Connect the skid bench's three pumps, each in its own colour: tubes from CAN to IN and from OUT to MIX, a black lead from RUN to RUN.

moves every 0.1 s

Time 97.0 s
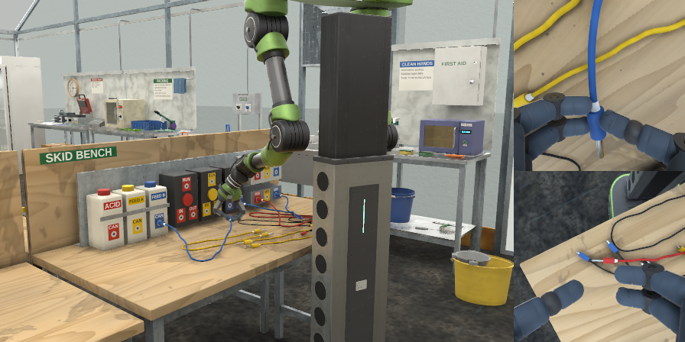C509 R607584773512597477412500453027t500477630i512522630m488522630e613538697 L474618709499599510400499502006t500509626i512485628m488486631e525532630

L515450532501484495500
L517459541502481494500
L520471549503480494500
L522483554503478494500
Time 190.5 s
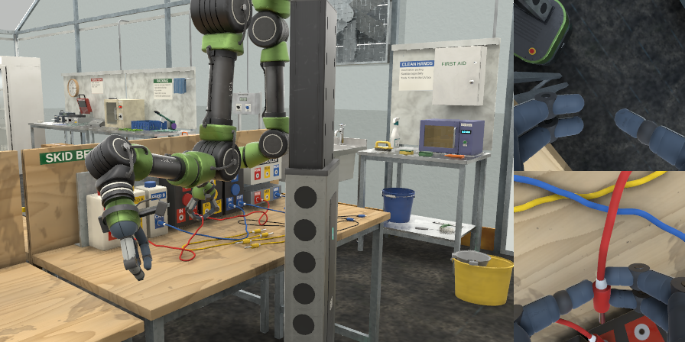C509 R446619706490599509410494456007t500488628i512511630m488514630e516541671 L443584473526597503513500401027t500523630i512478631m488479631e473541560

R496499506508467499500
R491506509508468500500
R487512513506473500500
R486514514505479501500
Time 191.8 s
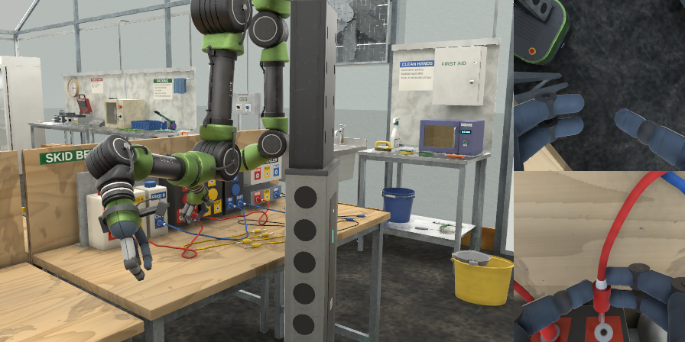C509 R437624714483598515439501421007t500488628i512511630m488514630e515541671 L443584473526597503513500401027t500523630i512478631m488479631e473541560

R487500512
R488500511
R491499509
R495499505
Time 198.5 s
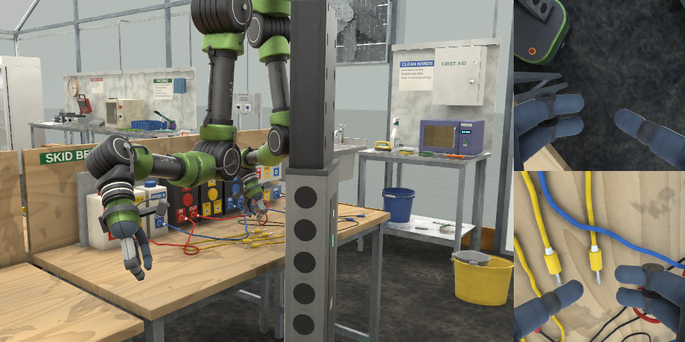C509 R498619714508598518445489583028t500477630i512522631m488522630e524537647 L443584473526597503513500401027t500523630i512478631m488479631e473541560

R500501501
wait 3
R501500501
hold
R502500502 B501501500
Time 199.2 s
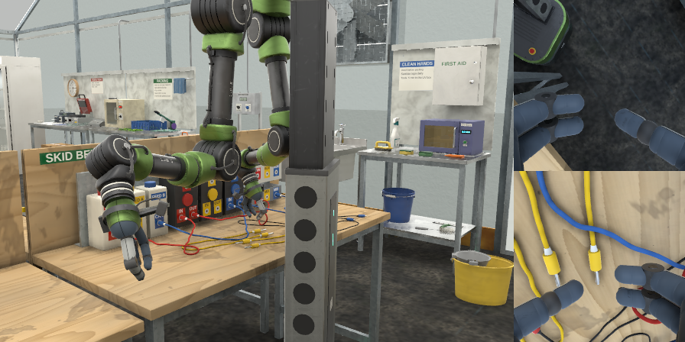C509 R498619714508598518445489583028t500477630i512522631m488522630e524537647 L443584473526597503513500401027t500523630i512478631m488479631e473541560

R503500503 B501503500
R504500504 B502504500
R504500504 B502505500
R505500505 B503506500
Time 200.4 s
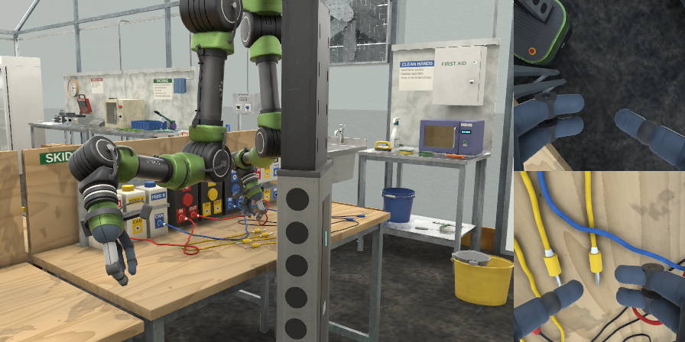C509 R498620714507598517445489583028t500477630i512522631m488522630e512538641 L437584466526597503513500401027t500523630i512478631m488479631e466541554

R509500509 B505510500
R510500509 B505510500
R509500509 B505509500
R509500509 B504508500
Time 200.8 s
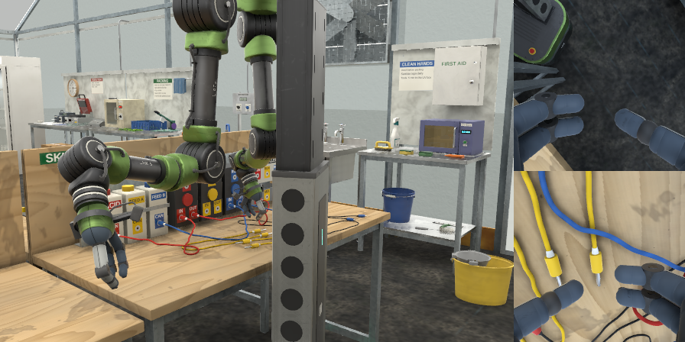C509 R498620713507598518445489583028t500477630i512522631m488522630e507538639 L433584463526597504513500401027t500523630i512478631m488479631e463541550

R508500509 B504508500
R509500508 B504508500
R508500507 B504508500
R507500506 B503506500
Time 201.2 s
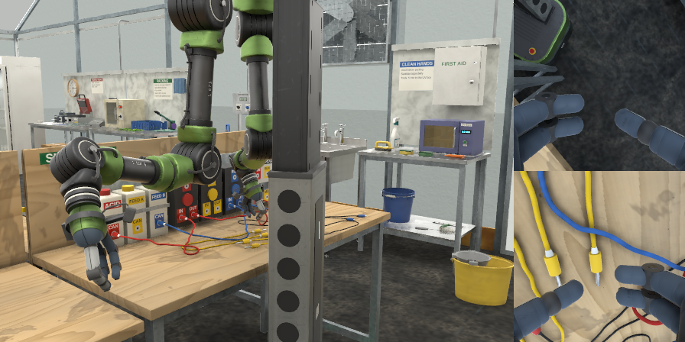C509 R498620714507598518445489583028t500477630i512522631m488522630e502539638 L431584460526597503513500401027t500523630i512478631m488479631e460541548

R506500506 B503505500
R505500506 B502505501
R504500505 B502504500
R503500503 B501503500
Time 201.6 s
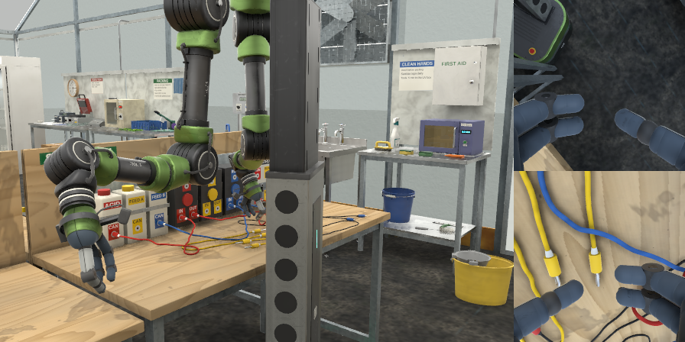C509 R498620714507598518445489583028t500477630i512522631m488522630e500539637 L429584458526597503513500401027t500523630i512478631m488479631e459541546

R503500502
hold
hold
hold
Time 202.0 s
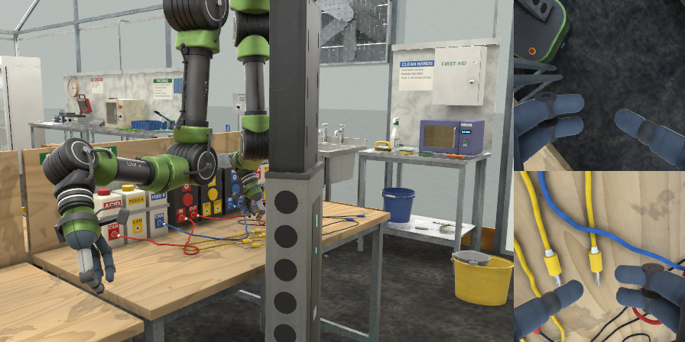C509 R498619714508598518445489583028t500477630i512522631m488522630e499539637 L429584458526597504513500401027t500523630i512478631m488479631e458541545

hold
hold
hold
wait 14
R501501501
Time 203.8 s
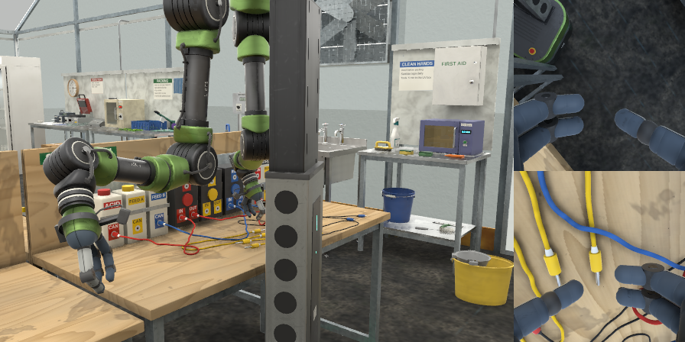C509 R498619714508598518445489583028t500477630i512522631m488522630e499539637 L429584458526597503513500401027t500523630i512478631m488479631e458541545

R506503505499500500500
R510508508498500500500
R510518508497501500500
R506528505496501500500
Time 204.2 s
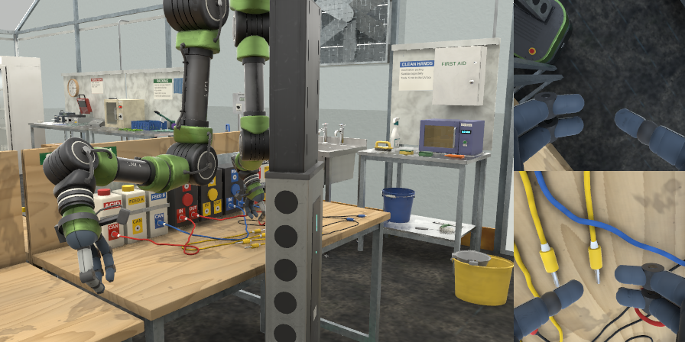C509 R500622716508598516445491583028t500477630i512522631m488522630e498540640 L429584458526597504513500401027t500523630i512478631m488479631e458541545

R503531503
R501528501
R501520500
R500512500
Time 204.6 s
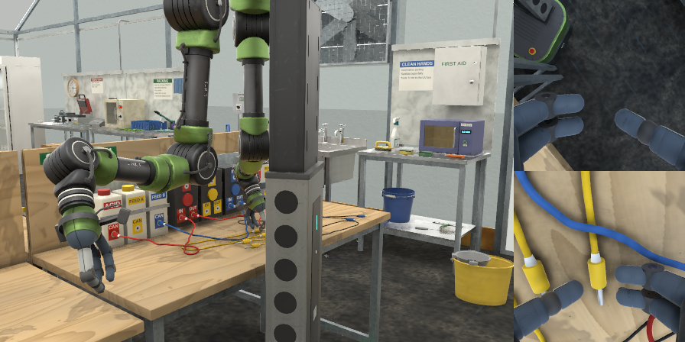C509 R501632716508599513445493584028t500477630i512522631m488522630e497541646 L429584458526597503513500401027t500523630i512478631m488479631e458541545

R500506500
R499502499
R494502495
R489502492
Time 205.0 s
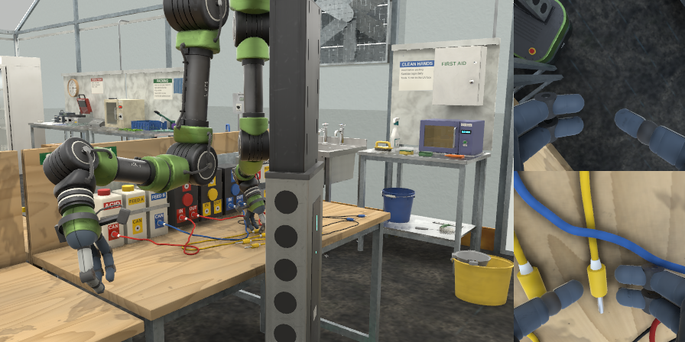C509 R500634716508599513446493584028t500477630i512522631m488522630e497541646 L429584458526597503513500401027t500523630i512478631m488479631e458541545

hold
R497500497
hold
R501499501
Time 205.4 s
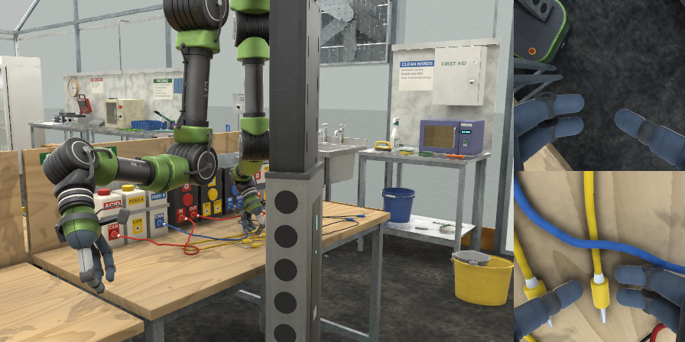C509 R498634714508599513445493584028t500477630i512522631m488522630e498541645 L429584458526597503513500401027t500523630i512478631m488479631e458541545

hold
hold
Rt500505500i500495500m500495500
R500501501
R500504500t500505500i500495500m500495500
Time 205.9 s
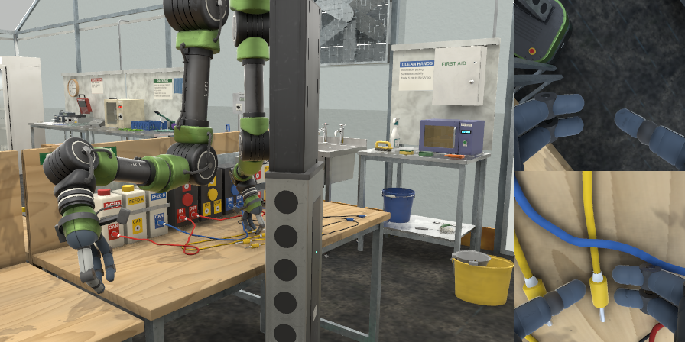C509 R498634714508599513446493584022t500480630i512519631m488519630e498541645 L429584458526597503513500401027t500523630i512478631m488479631e458541545

R501508500t500505500i500495500m500495500
R501507500t500505500i500495500m500495500
Rt500504501i500495500m500495500
Rt500499501i500495500m500500501
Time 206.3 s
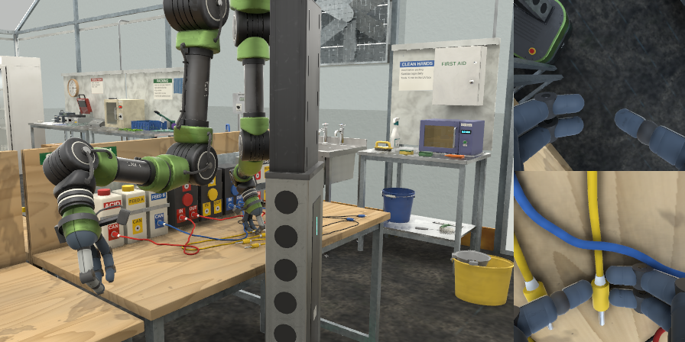C509 R498635714508599513445494584011t500486628i512513631m488515631e498541646 L429585457526597504513500401027t500523630i512478631m488479631e458541545

Ri500495500m500501500
Rt500501500i500498499m500497499
Rt500509496i500494497m500492496
Rt500514492i500491494m500487493
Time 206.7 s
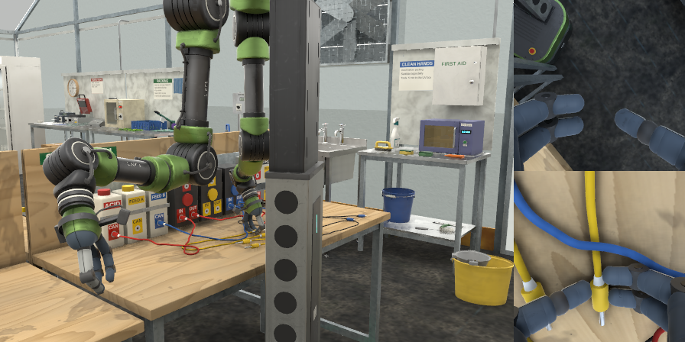C509 R498635714508599513445493584009t500486627i512511630m488514631e498541646 L429585458526597504513500401027t500523630i512478631m488479631e458541545

Rt500515491i500489494m500487493
hold
hold
R500496500
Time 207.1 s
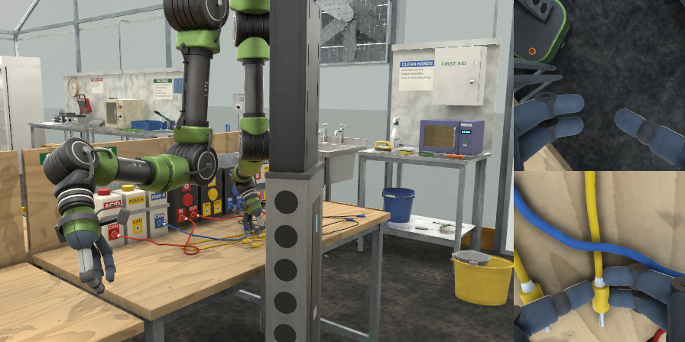C509 R498636714508599513446493584007t500488626i512511629m488513630e498541646 L429584458526597504513500401027t500523630i512478631m488479631e458541545

R501486501500499500500
R504470506500495500500t500511494i500490495m500489494
R509457511499490500500t500508496i500493496m500491495
R515457519499480499500
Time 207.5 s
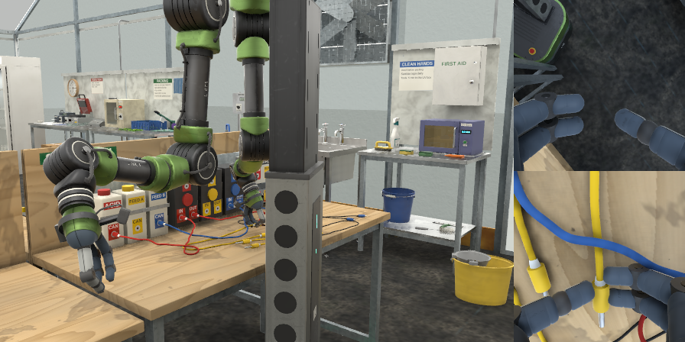C509 R499627716507599513441493580007t500488627i512511630m488513631e498540643 L429584458526597503513500401027t500523630i512478631m488479631e458541545

R520464524499471499500t500509495i500492495m500490495
R522475529499465498500t500511494i500490495m500489494
R521482530499463498500t500513493i500489494m500488494
R518486530500462498500t500513492i500489493m500487493
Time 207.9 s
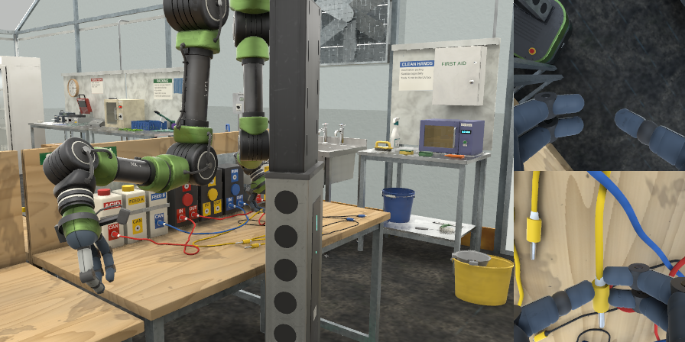C509 R506616725503599514415495552007t500488627i512511630m488514631e497540644 L429584458526597503513500401027t500523630i512478631m488479631e458541545

R513487528500462498500t500513492
R501487524500462498500i500488493
R489488519500463498500
R478491514501463498500t500510495i500491495m500489495
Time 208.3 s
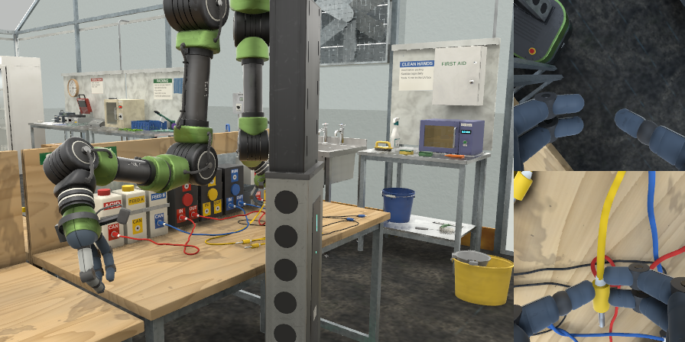C509 R507612734498599514400497508007t500488627i512511630m488514631e496540644 L429584458526597503513500401027t500523630i512478631m488479631e458541545

R472494511501463498500t500509496i500492496m500490495
R468497509501462499500
R467499510501462499500t500509495
R465504510501463499500t500511494i500490494m500489494
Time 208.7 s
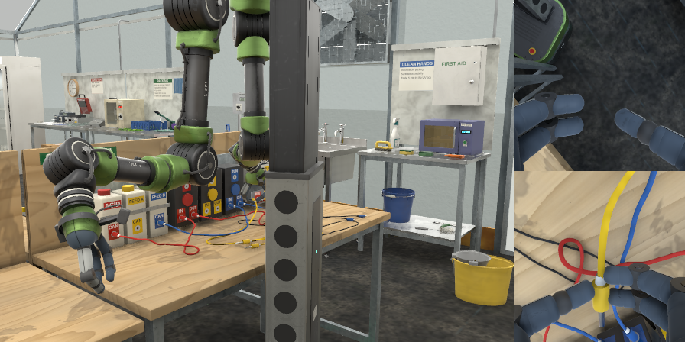C509 R496610738494599513407499463008t500488627i512511631m488514631e499540641 L429584458526597503513500401027t500523630i512478631m488479631e458541545

R464509512501463499500t500512492i500489493m500487493
R462518515501466500500t500514491i500488492m500486492
R461524519501470500500
R465527522501480500500
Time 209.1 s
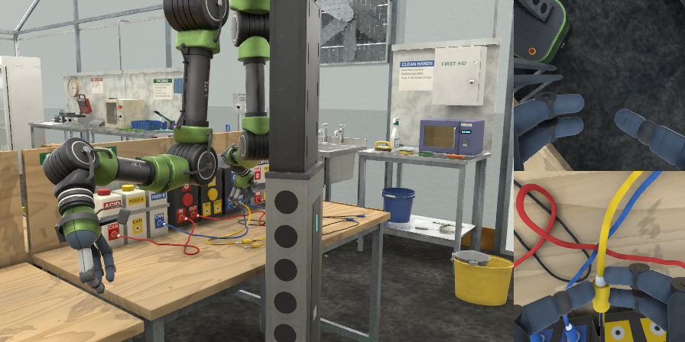C509 R483615743491599510431501428007t500488627i512511630m488514631e499541645 L429584458526597503513500401027t500523630i512478631m488479631e458541545

R470525522i500488493
R478520518500497501500
R485514513
R493507507t500512493i500489494m500487493
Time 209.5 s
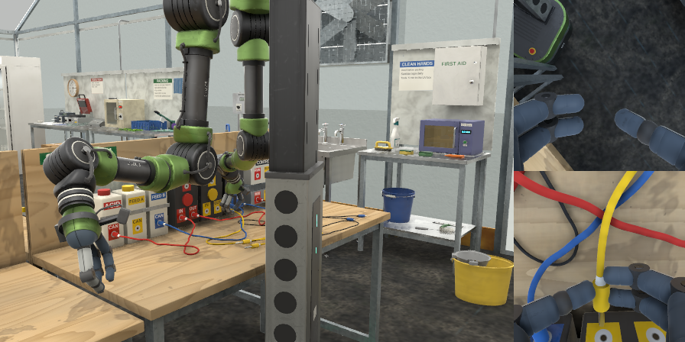C509 R473623750490599509438501422007t500488627i512511630m488514631e497541654 L429584458526597503513500401027t500523630i512478631m488479631e458541545

Rt500509495i500491495m500490495
hold
hold
R501500500
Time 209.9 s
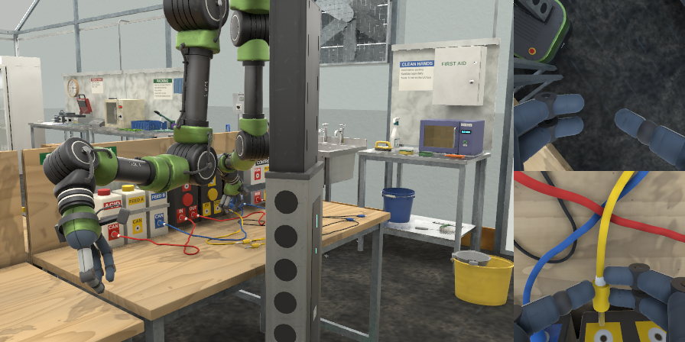C509 R473624751489599509438501422007t500488627i512511631m488514631e497541655 L429584458526597503513500401027t500523630i512478631m488479631e458541545

R500500501
R496500505496500503500
R491499508493499505500
R488499512492499505500
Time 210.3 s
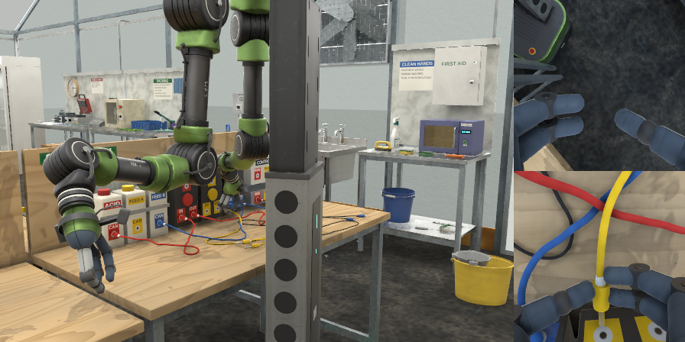C509 R470624752486599504438495422007t500488627i512511631m488514631e496542658 L429584458526597503513500401027t500523630i512478631m488479631e458541545

R487499512494499504500
R488499511
R490499508
R494499506
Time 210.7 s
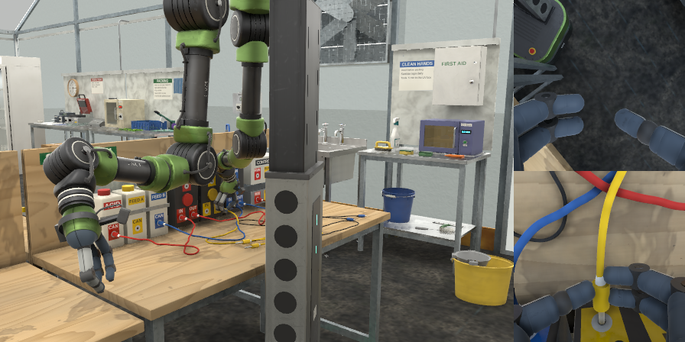C509 R466624756483599500439490422007t500488627i512511631m488514631e493541664 L429584458526597503513500401027t500523630i512478631m488479631e458541545

hold
hold
hold
R496499504
R492498507
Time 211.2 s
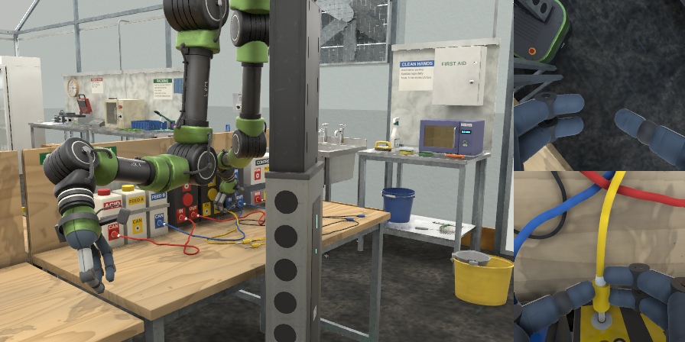C509 R466624756483599500439490422007t500488627i512511631m488514631e493541665 L429584458526597503513500401027t500523630i512478631m488479631e458541545

R489498510m500489494
R487498511501500501500t500511493i500489494m500488493
R488500511501500501500t500513492i500488493m500487492
R487499513502500502500m500486492
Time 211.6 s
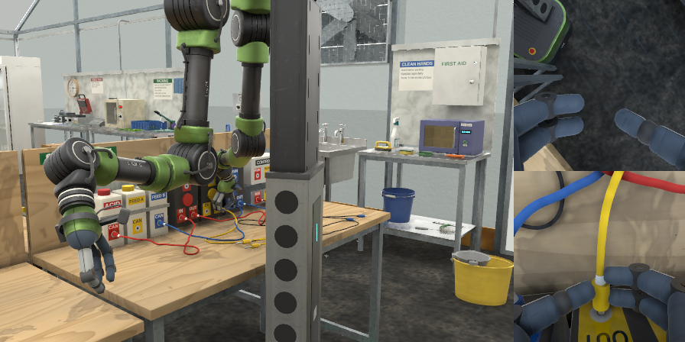C509 R464624758483599500438490422007t500488627i512511630m488514631e492541668 L429584458526597504513500401027t500523630i512478631m488479631e458541545

R485498514t500513492
R486499513
R489499510501500501500
R489498510
